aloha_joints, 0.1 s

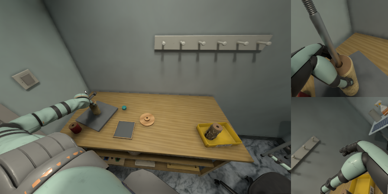R joints -13 25 4 130 30 -23 106, 429 -271 309, 68 72 11, 73 -68 -4, 81, tips 13 -10 103, 18 89 104, 3 90 105. L joints -30 71 13 97 45 -67 138, 293 691 140, 45 6 -89, 12 -99 0, 48, tips 13 -8 105, 18 -68 105, 3 -70 105. Torso joints 340. Base. Head 33 40. Camera 82 48 678, 62 42 -67, 54 -84 -2
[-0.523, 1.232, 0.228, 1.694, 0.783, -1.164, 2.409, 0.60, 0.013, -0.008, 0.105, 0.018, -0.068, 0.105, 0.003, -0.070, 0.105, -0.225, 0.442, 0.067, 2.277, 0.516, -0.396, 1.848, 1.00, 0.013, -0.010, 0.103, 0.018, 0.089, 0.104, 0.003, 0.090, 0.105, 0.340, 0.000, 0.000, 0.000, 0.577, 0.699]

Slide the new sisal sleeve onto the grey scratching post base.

[-0.518, 1.223, 0.221, 1.689, 0.772, -1.157, 2.409, 0.41, 0.015, -0.030, 0.101, 0.017, -0.054, 0.103, 0.003, -0.063, 0.104, -0.226, 0.442, 0.066, 2.277, 0.515, -0.394, 1.847, 1.00, 0.013, -0.010, 0.103, 0.018, 0.089, 0.104, 0.003, 0.090, 0.105, 0.340, 0.000, 0.000, 0.000, 0.575, 0.699]
